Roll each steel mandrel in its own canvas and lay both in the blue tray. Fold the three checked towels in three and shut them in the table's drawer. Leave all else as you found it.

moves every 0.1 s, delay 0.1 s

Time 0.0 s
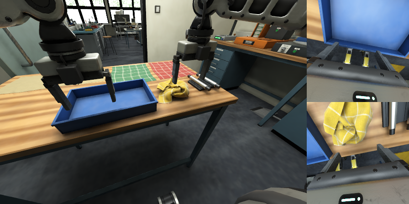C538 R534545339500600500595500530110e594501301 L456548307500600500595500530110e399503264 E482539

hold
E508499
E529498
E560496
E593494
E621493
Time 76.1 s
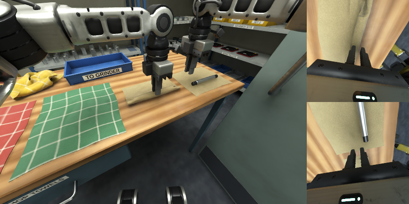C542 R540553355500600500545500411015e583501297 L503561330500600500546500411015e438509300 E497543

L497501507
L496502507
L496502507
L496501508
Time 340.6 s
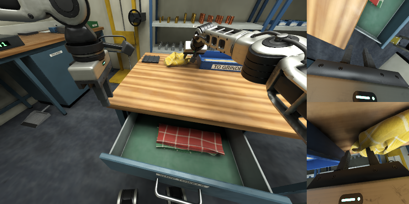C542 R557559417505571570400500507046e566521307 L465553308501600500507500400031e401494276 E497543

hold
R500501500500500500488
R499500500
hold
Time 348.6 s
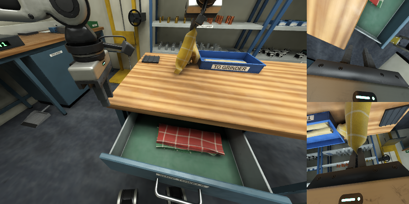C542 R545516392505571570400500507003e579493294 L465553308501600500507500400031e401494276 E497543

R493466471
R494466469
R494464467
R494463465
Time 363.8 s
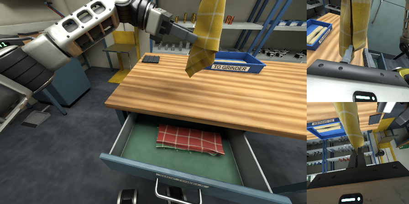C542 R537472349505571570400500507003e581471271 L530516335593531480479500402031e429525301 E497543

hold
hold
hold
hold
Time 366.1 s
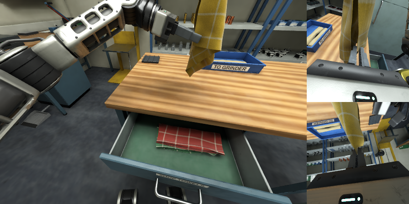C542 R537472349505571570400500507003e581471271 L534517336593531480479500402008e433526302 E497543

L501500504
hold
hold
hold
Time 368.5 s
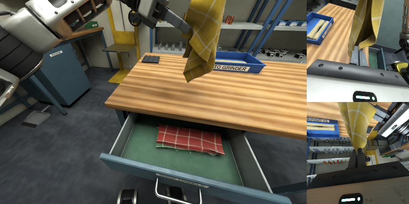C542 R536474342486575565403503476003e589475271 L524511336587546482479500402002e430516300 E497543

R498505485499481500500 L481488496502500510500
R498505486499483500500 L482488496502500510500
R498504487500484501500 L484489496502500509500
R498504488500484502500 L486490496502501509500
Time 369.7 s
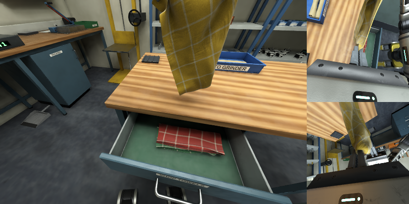C542 R534480326437568539445497417003e608491270 L504495330560579487479500402002e433494292 E497543

R499504489503486507500 L488488495502500510500
R499504489504487507500 L489488494502501509500e510483490
R500504490504487507500 L489489495502500508500e509485491
R499503491504489507500 L490490495502500508500e511488492
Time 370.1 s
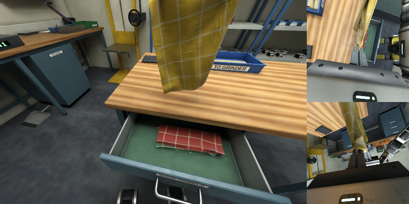C542 R533483320422557527465497406003e614501270 L499489327547588490479500402002e438486288 E497543

R499503493503491507500 L491492496501500507500e512490493
R500502494503492506500 L493492497501500506500e510490492
R500501495503494504500 L494494498501500505500e508490492
R500501496502496503500 L495495498501500503500e505492493
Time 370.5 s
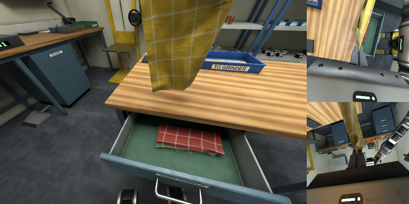C542 R533483318415549520477500403003e617506269 L496486326538592492479500402002e442481284 E497543

R500501497501497502500 L496497499501500502500e503494494
L498498500500500501500e502496496
Le500498499
hold
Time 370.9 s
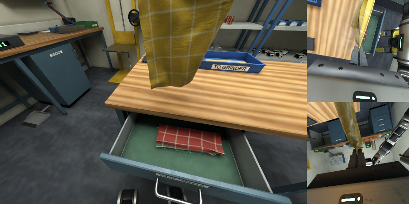C542 R533484317413547519479500402003e617507269 L495485325537593492479500402002e443479283 E497543

hold
hold
hold
hold
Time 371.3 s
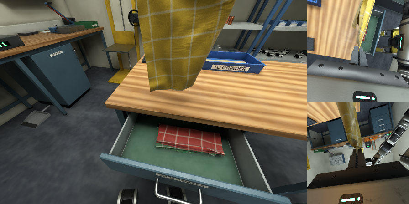C542 R533484317413547519479500402003e617507269 L495485325537593492479500402002e443479283 E497543

hold
hold
hold
hold
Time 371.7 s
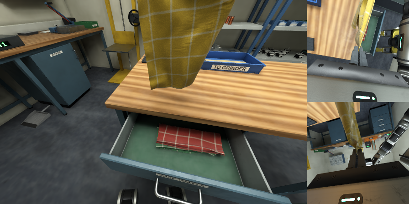C542 R533484317413547519479500402003e617507269 L495485325537593492479500402002e443479283 E497543

hold
hold
hold
hold
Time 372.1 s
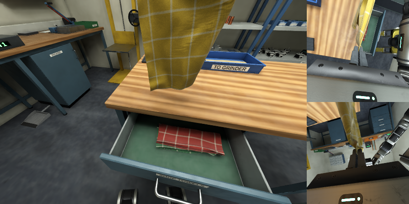C542 R533484317413547519479500402003e617507269 L495485325537593492479500402002e443479283 E497543

hold
hold
hold
hold
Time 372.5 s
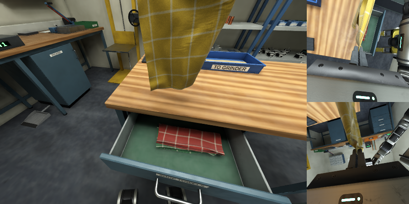C542 R533484317413547519479500402003e617507269 L495485325537593492479500402002e443479283 E497543

hold
hold
hold
hold
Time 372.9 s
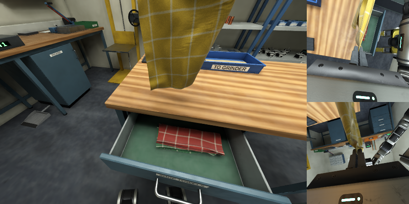C542 R533484317413547519479500402003e617507269 L495485325537593492479500402002e443479283 E497543

hold
hold
hold
hold
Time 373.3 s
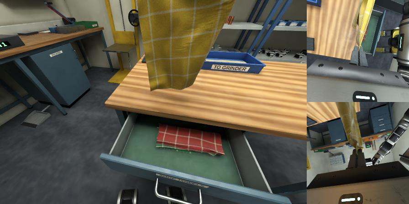C542 R533484317413547519479500402003e617507269 L495485325537593492479500402002e443479283 E497543

hold
hold
R501500500500501499500
R502501501499502498500
R502501501499504497500
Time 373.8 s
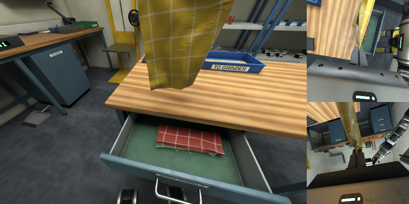C542 R533484317414547519479500402003e617507268 L495485325537593492479500402002e443479283 E497543

R501501501499506496500
R501501501499508496500
R501502502499510495500
R501502503499513495500
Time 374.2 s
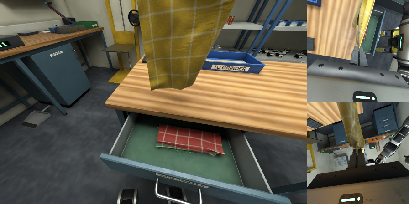C542 R533484317417551525471500404003e617505268 L495485325537593492479500402002e443479283 E497543

R501501503499514494500
R502501503499515495500
R502502503499516495500
R502501503499516496500
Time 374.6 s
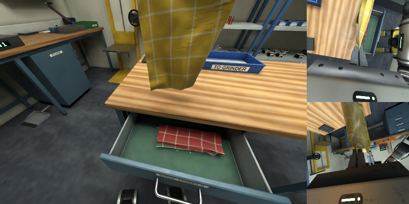C542 R533485319428557540452501412003e617502266 L495485325537593492479500402002e443479283 E497543

R501501503500517497500
R501501503500517497500
R502501503500517498500
R502501502499517499500e494486494
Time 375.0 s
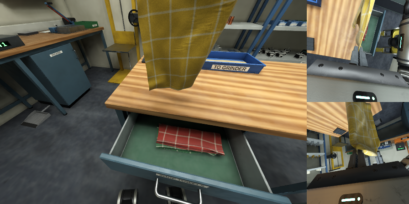C542 R534485320445561557430504429003e615496264 L495485325537593492479500402002e443479283 E497543

R501500502499517500500
R501500502499517500500
R501501502498516500500
R501501501497514501500
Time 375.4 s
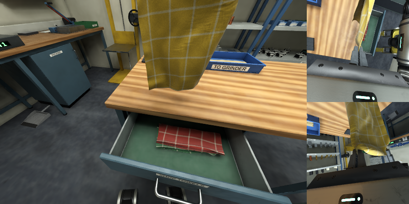C542 R534485321459561567416503446003e613492262 L495485325537593492479500402002e443479283 E497543

R501501500496513501500
R502502500494513501500
R501501500494513501500
R501501500493514501500
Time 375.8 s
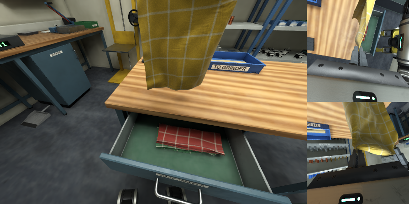C542 R535486321472565570407499464003e609487263 L495485325537593492479500402002e443479283 E497543

R502501500493515501500
R502502500493516501500
R502502500494517501500e485485498
R502502501494517500500
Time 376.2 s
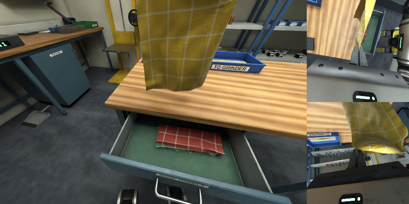C542 R536487321486572568401495485003e603481263 L495485325537593492479500402002e443479283 E497543

R502501500495518500500
R502501500496519500500
R502501500496519499500
R502501500497518499500
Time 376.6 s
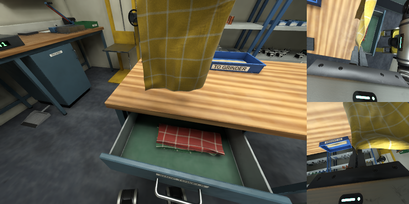C542 R537487321506578563401495516003e594474264 L495485325537593492479500402002e444479283 E497543

R503501500498518499500
R503500500499517499500
R502501500499516498500
R502501500500515498500
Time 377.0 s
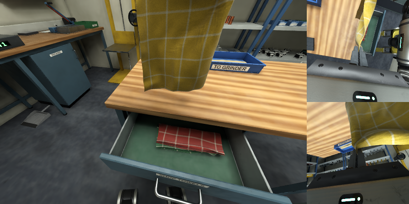C542 R538487322521579557408497538003e588471264 L495485325537593492479500402002e444479283 E497543

R502500500500515498500
R502499500501513498500e485492498
R501500500501511498500
R501500500501509498500
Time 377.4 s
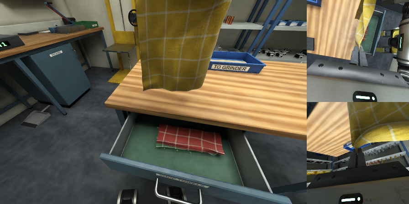C542 R538488322535578551418499557003e581467264 L495485325537593492479500402002e444479283 E497543

R501500500501508499500
R501500500501505499500
R501500500500503499500
hold
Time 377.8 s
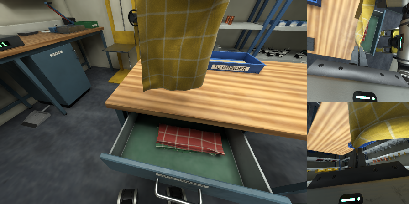C542 R539488321542577548425500566003e578466264 L495485325537593492479500402002e443479283 E497543

hold
hold
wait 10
R500501496499501501500 L501501496
R501503491498501502500 L502502491
